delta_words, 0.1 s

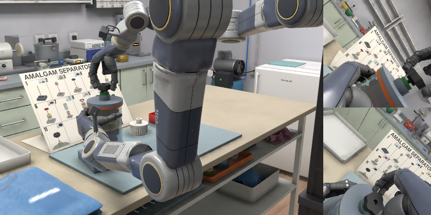R -174 251 1114, 0 100 -1, -82 0 57, 48, tips 15 16 125, 24 78 126, 7 78 125, -10 41 64, -21 39 59. L -182 337 1097, 38 -10 92, 92 0 -39, 94, tips 15 7 124, 21 -102 125, 4 -103 125, -13 -102 121, -28 -103 103. Base. Camera 515, 0 28 96, 100 0 0

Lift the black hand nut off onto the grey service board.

R left 1 down 1 cw 27 open 1t500500500i500501500m500501501r500500501l500500500 L right 0 tipaway 0 close 15t500462501i500521503m500511501r500506501l500499500 B500500500
